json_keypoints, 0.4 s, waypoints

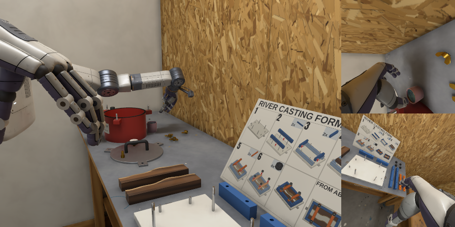R 344 -481 347, 0 0 -100, 100 0 0, 96, tips 15 -12 123, 21 106 124, 4 106 125, -13 107 122, -28 104 102. L 592 590 116, -56 15 -82, -46 -88 15, 66, tips 15 -6 124, 23 -87 125, 6 -87 126, -10 -40 66, -22 -39 60. Camera 458 -822 450, 11 96 -24, 99 -12 -2
{"right": {"points": [344.2, -481.1, 467.1, 286.1, -481.1, 347.1, 402.1, -481.1, 347.0], "thumb": [14.9, -12.0, 123.1], "index": [21.1, 105.7, 124.2], "middle": [3.9, 106.3, 125.3], "ring": [-12.5, 106.7, 121.6], "little": [-28.1, 104.4, 102.2]}, "left": {"points": [658.7, 571.3, 214.4, 572.2, 552.2, 122.7, 611.8, 627.5, 110.0], "thumb": [15.3, -6.2, 124.3], "index": [23.4, -86.9, 125.4], "middle": [6.3, -87.4, 125.5], "ring": [-10.1, -40.1, 66.3], "little": [-21.7, -38.6, 59.8]}}

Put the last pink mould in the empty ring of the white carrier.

{"right": {"points": [343.8, -480.4, 467.5, 285.9, -480.4, 347.5, 401.9, -480.4, 347.5]}, "left": {"points": [617.5, 570.4, 162.4, 530.4, 551.5, 71.2, 570.6, 626.5, 57.9], "thumb": [15.3, -6.0, 124.3], "index": [23.4, -87.1, 125.4], "middle": [6.2, -87.6, 125.5], "ring": [-10.2, -40.1, 65.6], "little": [-21.4, -38.6, 59.8]}}
